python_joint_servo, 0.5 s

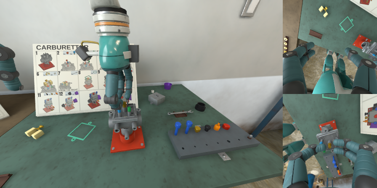R joints 93 33 -77 99 -92 85 -81, 409 6 145, 1 0 -100, 97 -24 1, 16, tips 0 -17 130, 12 15 130, -12 16 131. L joints 89 79 -71 125 -81 85 -4, 369 235 219, 1 0 -100, 34 -94 0, 80, tips 0 49 146, 12 -48 146, -12 -48 146. Torso joints 480. Base. Head -9 29. Camera 198 -14 281, 87 -13 -48, -15 -99 0
right.servo_j([1.631, 0.576, -1.346, 1.726, -1.606, 1.488, -1.412])
right.gripper.move(0.016)
right.move_thumb(0.000, -0.017, 0.130)
right.move_index(0.012, 0.015, 0.130)
right.move_middle(-0.012, 0.016, 0.131)
left.servo_j([1.560, 1.384, -1.242, 2.183, -1.406, 1.492, -0.075])
left.gripper.move(0.080)
left.move_thumb(0.000, 0.049, 0.146)
left.move_index(0.012, -0.048, 0.146)
left.move_middle(-0.012, -0.048, 0.146)
torso.move(0.480)
base.move(0.000, 0.000, 0.000)
head.move(-0.150, 0.500)

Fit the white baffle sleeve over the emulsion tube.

right.servo_j([1.641, 0.614, -1.329, 1.761, -1.585, 1.503, -1.347])
right.move_thumb(0.000, -0.018, 0.129)
left.servo_j([1.560, 1.383, -1.242, 2.183, -1.406, 1.492, -0.074])
left.gripper.move(0.081)
head.move(-0.147, 0.499)
